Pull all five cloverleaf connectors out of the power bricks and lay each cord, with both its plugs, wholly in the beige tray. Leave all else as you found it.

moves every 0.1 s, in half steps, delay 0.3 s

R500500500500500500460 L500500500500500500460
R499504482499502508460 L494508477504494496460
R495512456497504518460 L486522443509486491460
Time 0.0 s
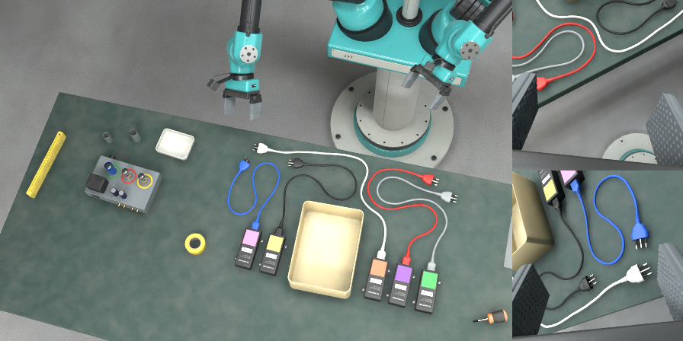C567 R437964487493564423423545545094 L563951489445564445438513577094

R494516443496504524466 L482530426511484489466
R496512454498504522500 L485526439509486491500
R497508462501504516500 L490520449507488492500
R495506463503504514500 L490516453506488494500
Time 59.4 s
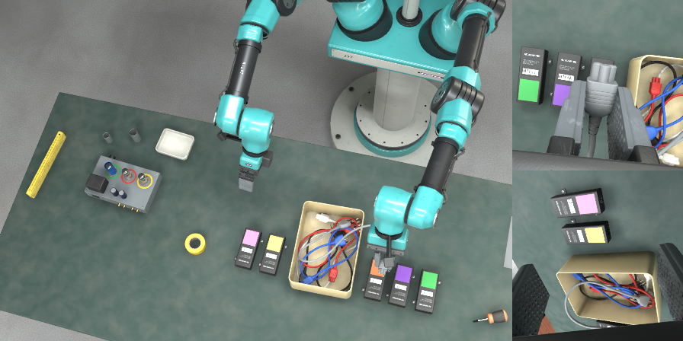C567 R446950434483594471529533590094 L530953371491587451404505528022

hold
hold
hold
hold
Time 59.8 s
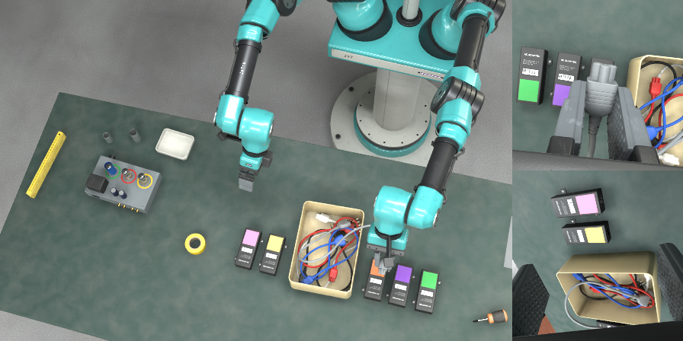C567 R446950434483594471529533590094 L529953371491587451404505528022

hold
hold
hold
hold
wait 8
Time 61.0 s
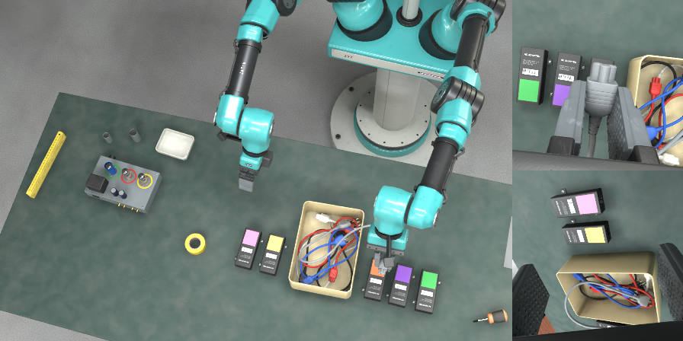C567 R446950434483594471529533590094 L529953371491587451404505528022

hold
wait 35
L522522496499508486500
L541548491496512474500
L531564492496508474500
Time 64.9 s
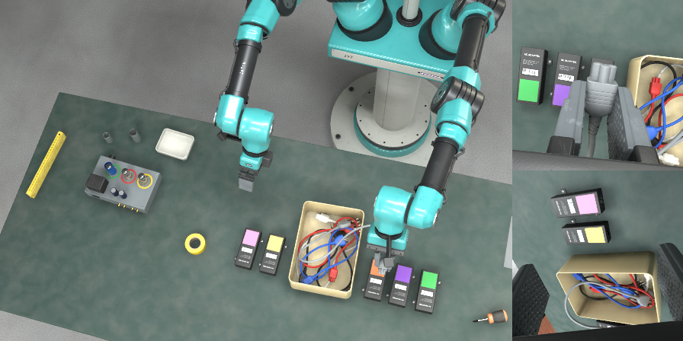C567 R446950434483594471529533590094 L529953371491587451404505528022

L506568500495504482500
L473558508496496498500
L447538516497488512500
L430528521498484520500
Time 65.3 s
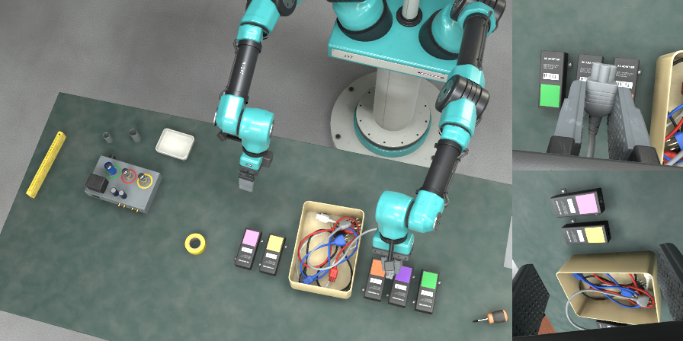C567 R446949434483594471529533590094 L535962369500586449408520533022

L428518521500482526500
L428512521502482528500
L426510520502482528500
L428508521502482528500
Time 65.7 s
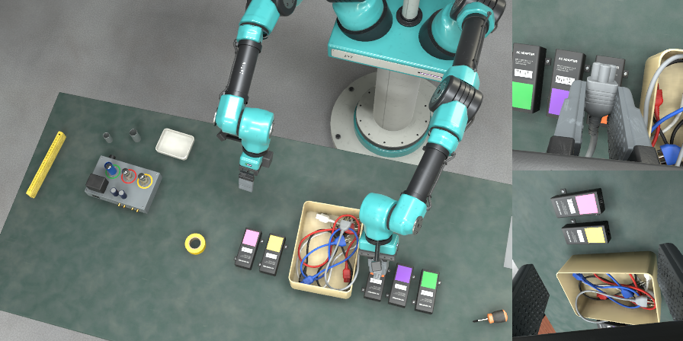C567 R446950434483594471529533590094 L526972372500585447405516525022

L428510525502484526500
L430512529502486522500
L435514531505488518500
L443518542505492510500
